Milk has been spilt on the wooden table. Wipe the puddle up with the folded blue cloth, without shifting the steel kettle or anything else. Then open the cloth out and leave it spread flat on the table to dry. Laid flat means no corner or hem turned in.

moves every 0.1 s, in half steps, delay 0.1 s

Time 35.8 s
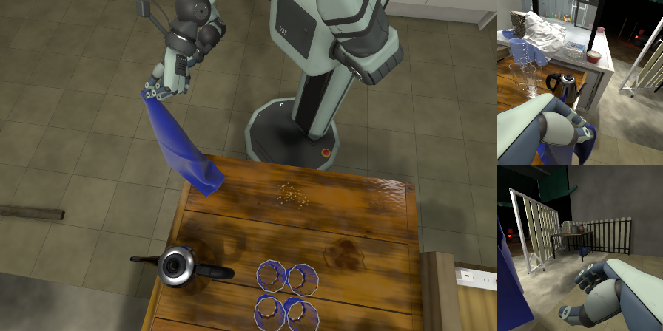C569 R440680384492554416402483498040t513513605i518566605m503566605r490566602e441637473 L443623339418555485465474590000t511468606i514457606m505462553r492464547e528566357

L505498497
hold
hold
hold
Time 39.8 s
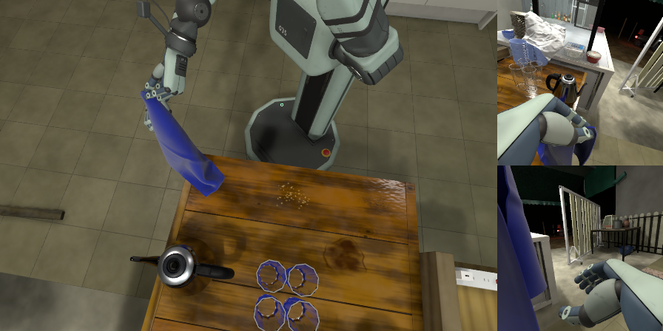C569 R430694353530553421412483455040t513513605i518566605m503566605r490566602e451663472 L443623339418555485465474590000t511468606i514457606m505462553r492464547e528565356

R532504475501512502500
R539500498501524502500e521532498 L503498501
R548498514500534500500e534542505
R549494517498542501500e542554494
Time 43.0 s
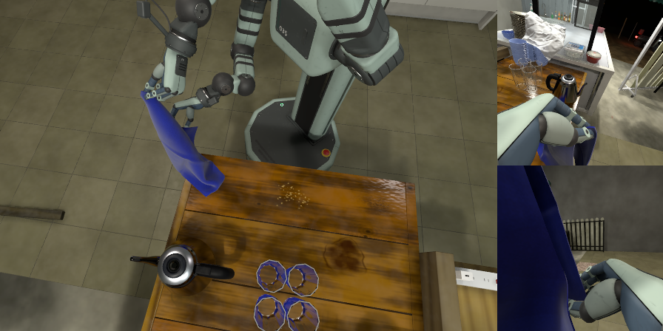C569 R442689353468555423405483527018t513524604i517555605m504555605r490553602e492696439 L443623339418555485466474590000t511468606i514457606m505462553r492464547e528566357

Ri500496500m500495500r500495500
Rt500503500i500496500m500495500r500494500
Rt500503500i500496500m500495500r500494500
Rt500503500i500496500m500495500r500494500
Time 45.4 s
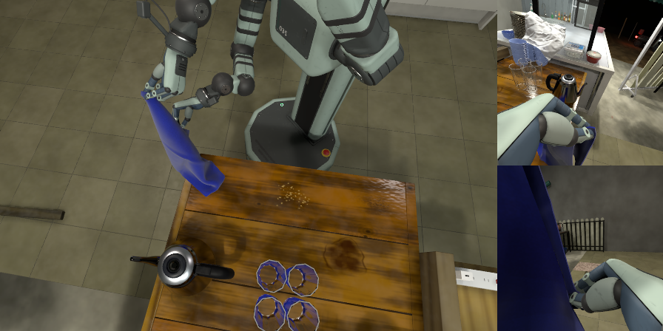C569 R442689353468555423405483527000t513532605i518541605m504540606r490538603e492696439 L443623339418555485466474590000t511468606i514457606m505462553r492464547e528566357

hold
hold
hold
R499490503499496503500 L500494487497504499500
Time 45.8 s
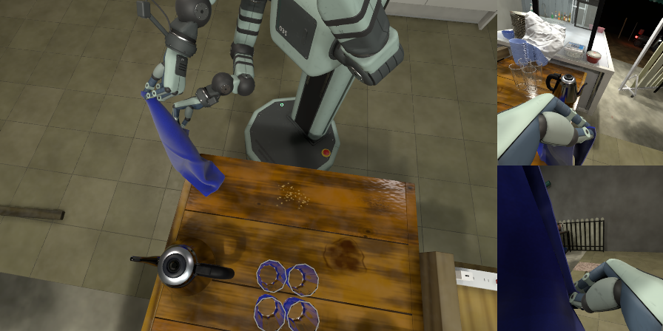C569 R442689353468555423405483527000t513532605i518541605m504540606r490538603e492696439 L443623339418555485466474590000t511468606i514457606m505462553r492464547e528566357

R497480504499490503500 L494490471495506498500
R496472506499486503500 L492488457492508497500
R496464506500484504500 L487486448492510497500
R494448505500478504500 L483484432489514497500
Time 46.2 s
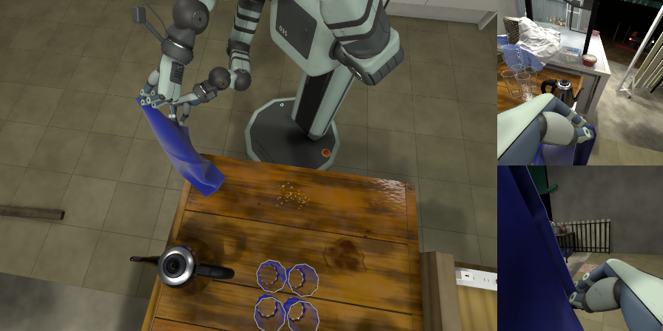C569 R441684354474554420404480518000t513532605i518541605m504540606r490538603e487695444 L441621330418556487471479593000t511468606i514457606m505462553r492464547e529565352

R491436505498474505500e417468549 L481482422487516496500
R491436505498476505500e401452557 L481486424487516496500
R493436504500478504500e408442561 L482492430487516497500
R496440502500480504500e425442561 L484494438490514498500
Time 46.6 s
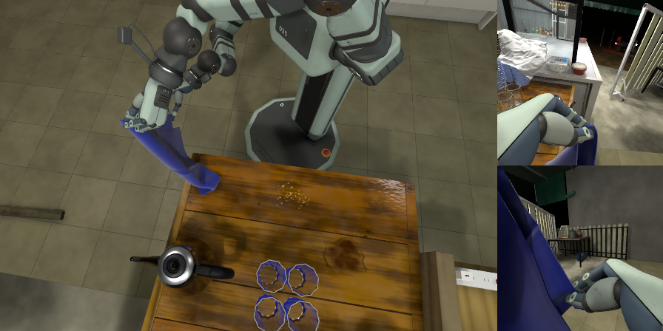C569 R439670355487553416403477501000t513532605i518541605m504540606r490538603e468686455 L436618314419557491482489598000t511468606i514457606m505462553r492464547e531566343

R499446498500482504500e446452552 L488496450492510497500
R501454497499484503500e465466533 L490496458492508497500
R501458497499484503500e475474517 L492498462493508499500
R500460496499486503500e470468502 L493500463493510499500
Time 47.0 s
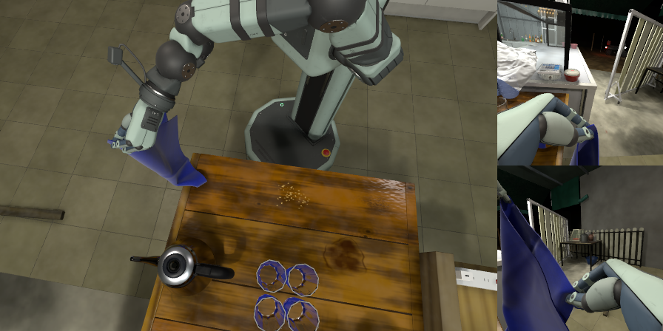C569 R438660354495553415404474489000t513532605i518541605m504540606r490538603e459677463 L433618304419558493488495599000t511468606i514457606m505462553r492464547e531568338

R497452495499484503500e448444495 L490500458492510497500
R494436492500478504500e433418492 L485498449489512497500
R489428492502476504500e433402492 L483500444487514497500
R488418486502474504500e440394492 L484502443487516497500
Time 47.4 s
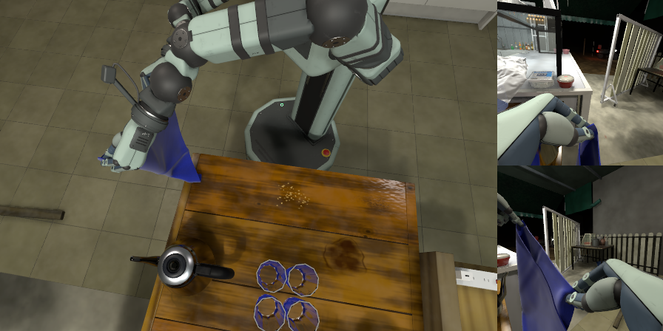C569 R437647353505553415408470476000t513533605i518541605m504540606r490538603e447661461 L429618293420560496497504600000t511468606i514457606m505462553r492464547e531571333

R489408479500472504500e451392491 L484506443487518496500
R492410475500474504500e463404490 L485506449487516496500
R492420475500476504500e476418488 L485506458487514497500
R494432479500480504500e484438486 L488506468490512498500
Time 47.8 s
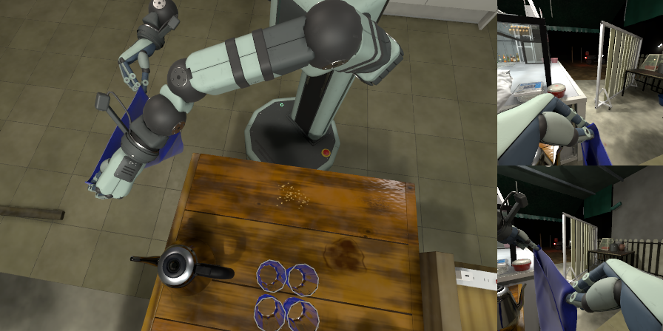C569 R434629347519554418415468459000t513533605i518542605m504540606r490538603e438640460 L425620283422562499510513599000t512468606i514457605m505462553r492464547e530576327

R495446482500484504500e489452488 L492506475492510497500
R502482486499488503500e496472497 L499520485495506498500
R507518492499492503500e501494511 L507536492
R512560496e506516520 L514564497497502499500
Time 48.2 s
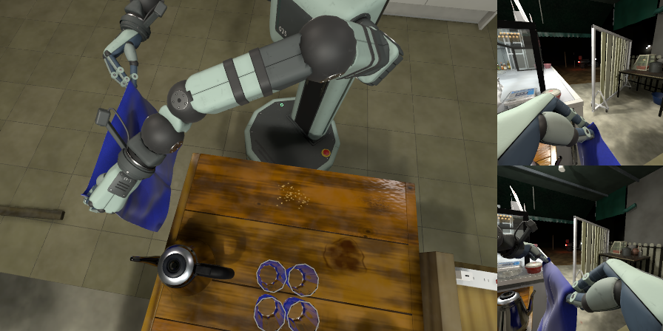C569 R434625345526554420420466451000t513533605i518542605m504540606r490538603e437633459 L424625279423563501515517597000t512468606i514457605m505462553r492464547e529579324

R515590499501498502500 L515586499497500499500
R520598499 L520592499497498499500
R529596499503498501500 L527590500496498497500
R547586496504496503500e513552504 L546580497495498496500
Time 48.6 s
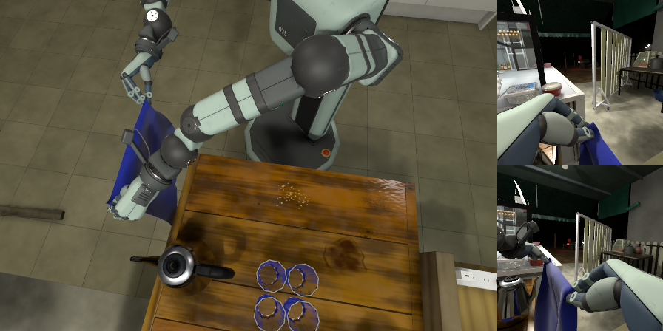C569 R437644344526556421420466450000t513533605i518542605m504540606r490538603e439641464 L428644279424565499515519597000t512468606i514457605m505462553r492464547e527584321

R568580492502494504500 L566574493493496495500
R586572488502494504500 L584568489492496493500
R594570486504494503500 L594566486492496493500
R596566485504492503500e519558472 L596562487493496495500
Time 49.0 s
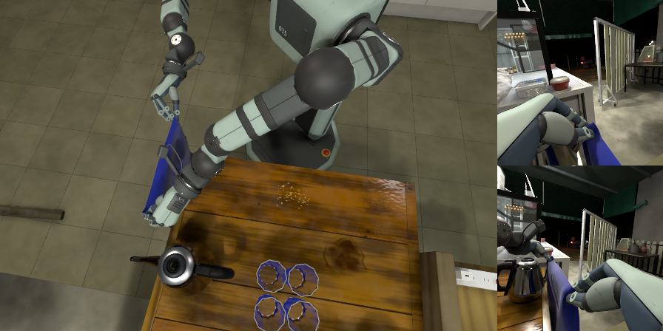C569 R454660342528558424424466445000t513533605i518542605m504540606r490538603e442652461 L444660276427568493513524596000t512468606i514457605m505462553r492464547e531585316

R591560485504492503500e525562469 L592560487492496493500
R591556485504494503500 L590558488492494493500
R589552486504494503500 L588556487492494493500
R589552486504492503500 L588554487492496493500
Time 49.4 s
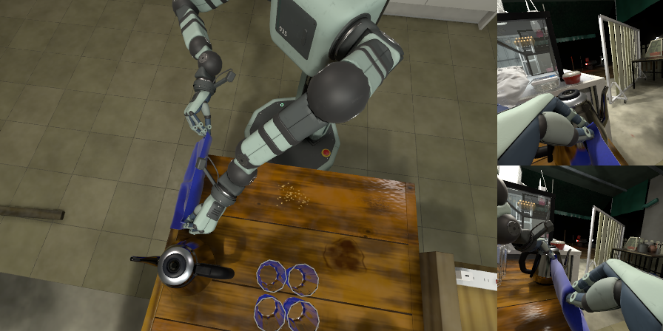C569 R474673338531561427427466441000t513533605i518542605m504540606r490538603e448665454 L464673273431571487511529595000t512468606i514457605m505462553r492464547e536588311

R588548487502492504500e544560467 L588550487490496494500
R588544487502494504500e550560466 L588546487490494494500
R588540487503494501500e552554460 L588542487492494493500
R589538486501492502500e552548460 L589538486492496493500
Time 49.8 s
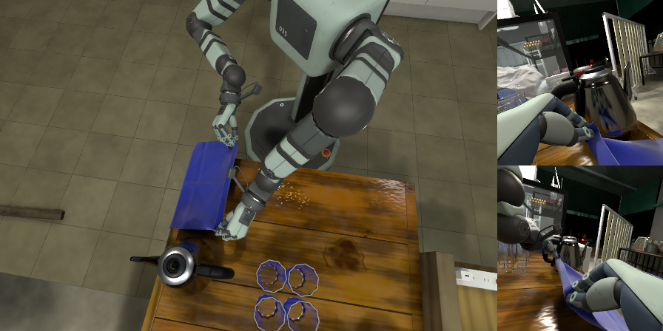C569 R492683335534563430431466436000t513533605i518542606m504540606r490538603e458677446 L483684270435573479509534594000t512468606i514457605m505462553r492464547e537591307

R589536486501492502500e554542461 L589536486493496495500
R588532487500492500500e555536463 L588532487495496494500
R588530487498490501500e554532466 L588528487495496494500
R586526488498490501500e551526467 L583522487494498496500
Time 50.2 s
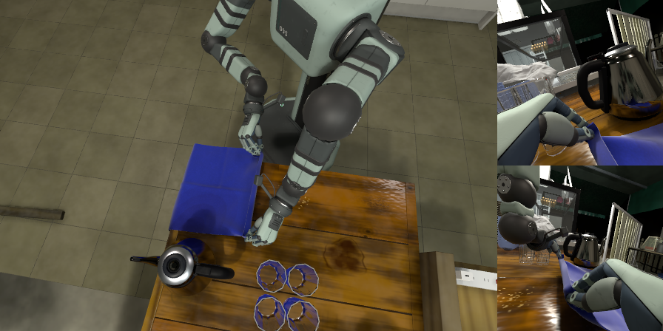C569 R512690331538563432435466432000t513533605i518542606m504540606r490538603e470686438 L502692267439575474508538592000t512468606i514457605m505462553r492464547e531596309

R581520488499490498500e547520469 L579518487494498496500
R577516488498488496500e539516471 L576514486494496496500
R574514487496486497500e534512474 L576512486
R572510488496486497500e530506476 L571508489496498497500
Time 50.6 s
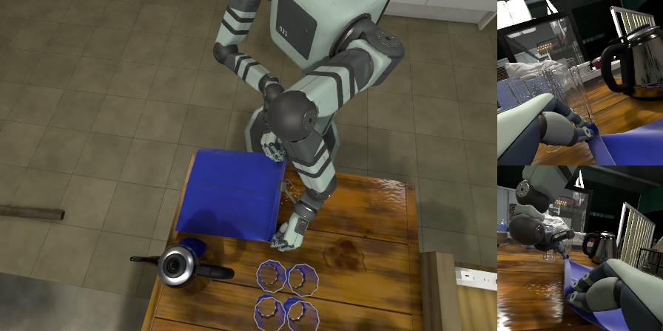C569 R529694328544562435441466427000t513533605i518542606m504540606r490538603e479690431 L520696263442576470506541591000t512468606i514457605m505462553r492464547e516613317

R565508491496488497500e527504477 L563506491496498497500
R543504496497492499500e517502485 L542502494
R515502499e504500495 L515500499
R501500502500498500500
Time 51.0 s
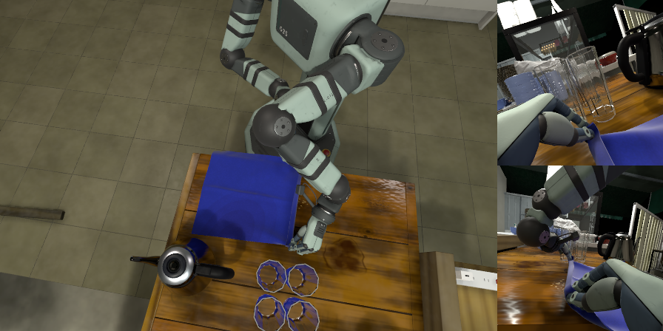C569 R538695326548561437444466424000t513533605i518542606m504540606r490538603e484690428 L529697262443576469506542591000t512468606i514457605m505462553r492464547e513625320

R499498503
hold
hold
Re486492494
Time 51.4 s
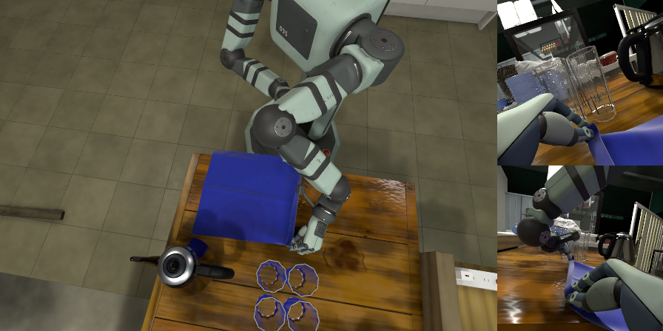C569 R538695326549561437445466424000t513533605i518542606m504540606r490538603e484690428 L529697262443576469506542591000t512468606i514457605m505462553r492464547e513625319

Re477484485
Re471480479
R509500495498494496500 L511500495498500501500
R524504485495488496500 L528502485498498501500
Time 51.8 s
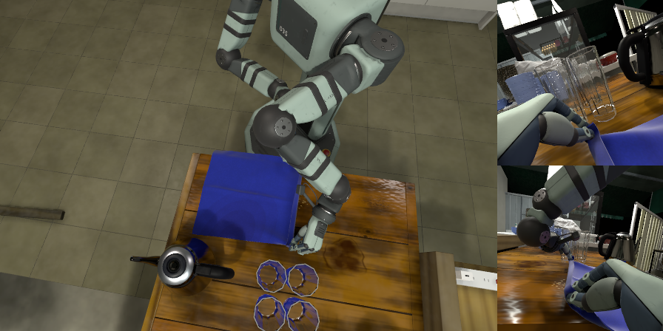C569 R539696326550560438446466423000t513533605i518542606m504540606r490538603e480687424 L530697261443576468506542591000t512468606i514457605m505462553r492464547e513626319

R535506480495484494500 L541506479496494502500
R538508478496482493500 L544506475496494502500
R537508476496480493500 L544506475496494502500
R536506479496480493500 L543504478498494501500
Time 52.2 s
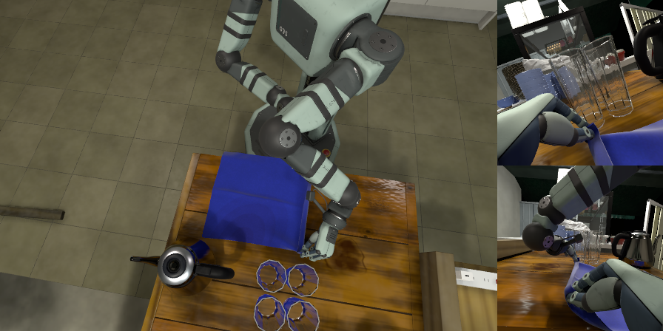C569 R548697321560556443454466418000t513534605i518542606m504540607r490538603e481686419 L539699256444575465502544590000t512468606i514457605m505462553r492464547e517632314

R536504479496482493500 L541504479496494502500
R536504479496484493500m500493496 L540504477496494502500
R538504478496484493500 L540502477
R538504478496482493500e519494475 L540502477498496501500
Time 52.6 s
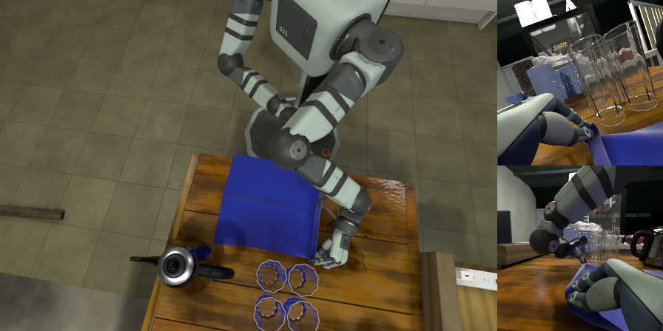C569 R556698315569551449462466414000t512534605i518543606m503540606r490538603e484684414 L548700251444574461498545589000t512469606i514458605m505462553r492464547e523636310

R536502479498482492500e521492476 L538502478496494502500
R537502481499484494500e522490473 L538500478496494502500
R528502488498488496500e516492478 L528500484498496501500
R512500496
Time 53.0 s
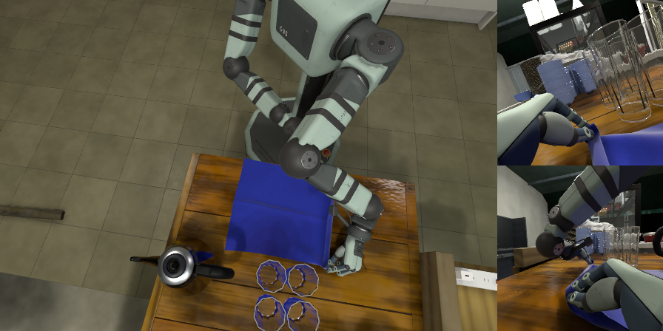C569 R564699311576548456470465411000t512534605i518543606m502540606r490538603e489682408 L556700246445572458494546588000t512469606i514458605m505462553r492464547e528638305

R502498504499496498500 L500498500
hold
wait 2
Rt502516494i498490496m502494497r500501500 L497500499t502481493i503516493
Rt501506497i499498499m501503499r499508501 L497500499t501490496i501506497m500501503r500501502
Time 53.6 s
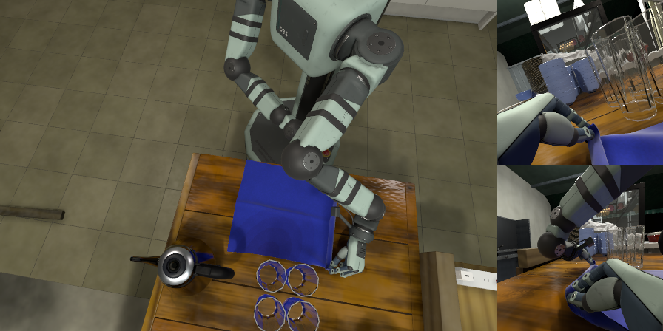C569 R564699311577547457471465411000t512534605i518543606m502540606r490538603e489682408 L556700246445572458494546588000t512469606i514458605m505462553r492464547e529638305

Rt500491500i500512501m500513501r498521502 L497500499t501503498i499492500m500500505r500502505
Rt500482499i501513499m500520499r500519500 L498500501t500510499i498483501m500501508r500501505
R497500504502500499500t499480500i500517498r500517499 Lt500512499i498482500m500501507r500501505
Rt500487500i500512499m501512499r501509498 L501500502i499488500m500501504r500500505
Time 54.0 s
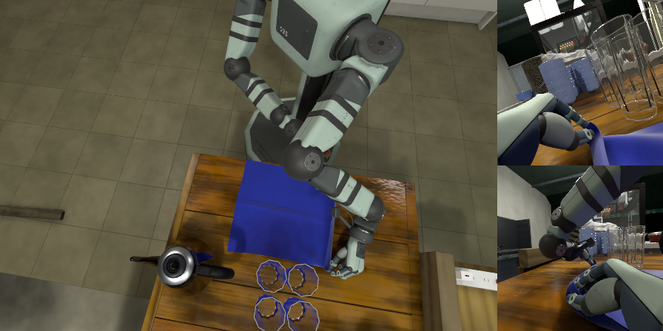C569 R564699311577547457471465411017t513524605i518554606m503555606r489556604e488682408 L556701246445572458494547588005t513473605i513448606m505463559r492466552e529638305

R503496510t500495500i500507500 L511498503500496500500t500504500i500496500m500500502
R506490520 L524496503502492499500r500500502
R506484529 L537492501503490496500
R499476534i500499500 L543486501503490496500
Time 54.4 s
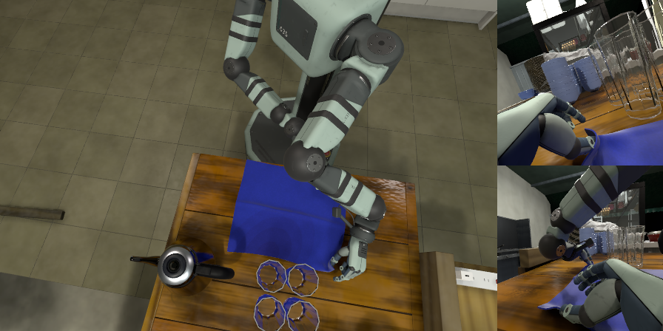C569 R565698314577547457471466411035t513516604i518563605m504563606r489563602e487683410 L560700246447573457491546588016t512480605i513441606m505464562r492466556e530637304

R486454534 L538458496506480495500
R470434533500502500500e457492517 L529428492509470491500
R452432538503512501500e460496527 L518416491509470491500
R437442539505524502500e465500533 L512418492508474494500
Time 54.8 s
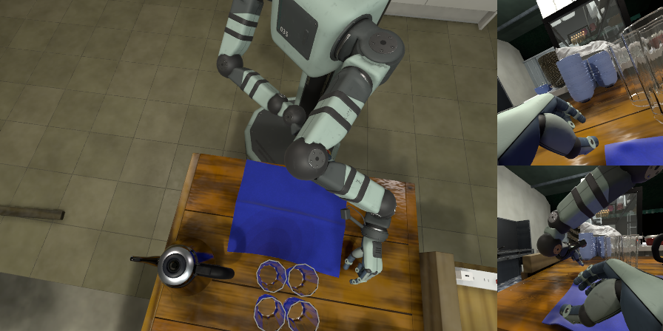C569 R560687321576547456469467411034t513516604i518562605m504563606r489563602e479682415 L567690244459578453478542588016t512480605i513441606m505463562r492466556e528623304

R422450536508532503500e466500535 L512424492508476494500e488396524
R404458536511536503500e464498539 L512428492507478492500e485408532
R383468535511536503500e456494545 L508434494505478493500e484424539
R377476532511534503500e452490547 L504440495504480495500e481440541
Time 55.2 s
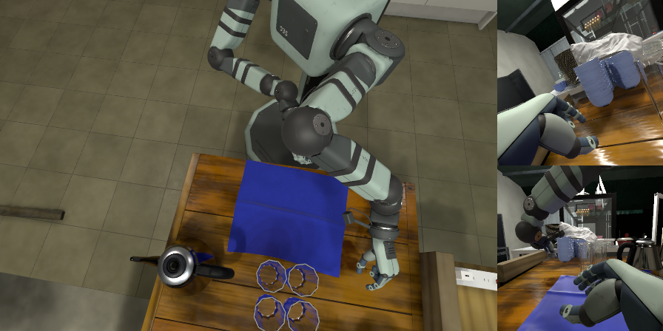C569 R541677328563553443449472419034t513516604i518562605m504563606r489563602e470681424 L570675242471582451465538586016t512480605i513441606m505463562r492466556e525603311

R422486519505522502500 L502462499503486496500
R474494506
R500500500
R502500499
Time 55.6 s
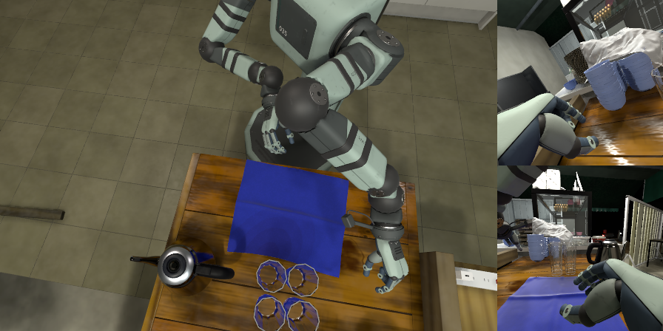C569 R527675331554555437439474425034t513516604i518562605m504563606r489563602e467681427 L570669241477584451459538583016t512480605i513441606m505463562r492466556e523599315

hold
hold
hold
hold
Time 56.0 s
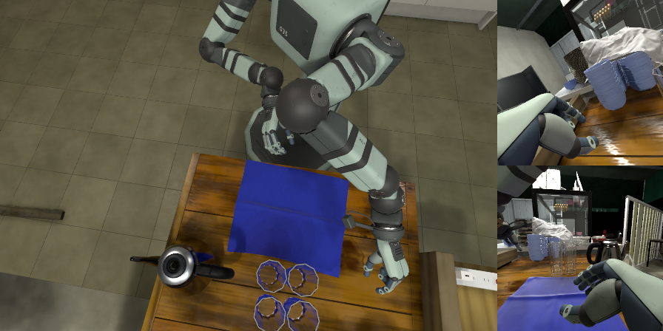C569 R527675331554555437439474425034t513516604i518562605m504563606r489563602e467680427 L570669241477584451459538583016t512480605i513441606m505463562r492466556e523599315

R502500504 L500498504
hold
hold
hold
hold
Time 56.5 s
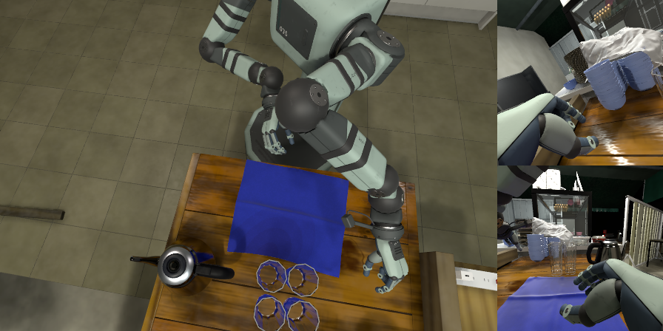C569 R527675331554555437439474425034t513516604i518562605m504563606r489563602e467681428 L570669242477584451459538583016t512480605i513441606m505463562r492466556e523599315

hold
hold
hold
hold
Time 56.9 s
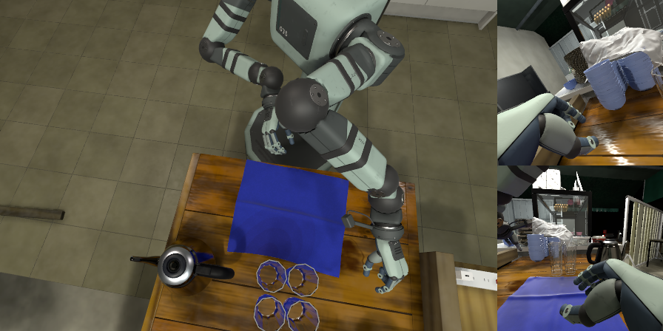C569 R527675331554555437439474425034t513516604i518562605m504563606r489563602e467681428 L570669242477584451459538583016t512480605i513441606m505463562r492466556e523599315

hold
hold
hold
hold
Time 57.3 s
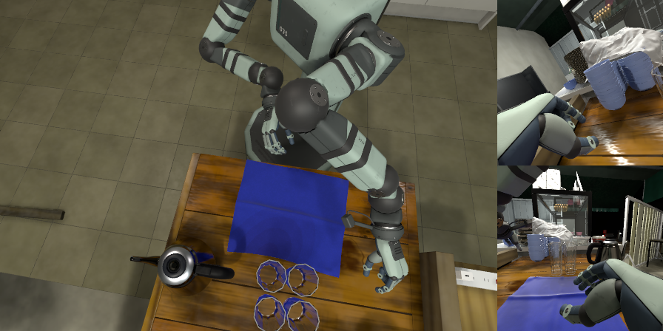C569 R527675331554555437439474425034t513516604i518562605m504563606r489563602e467681428 L570669242477584451459538583016t512480605i513441606m505463562r492466556e523599315

done
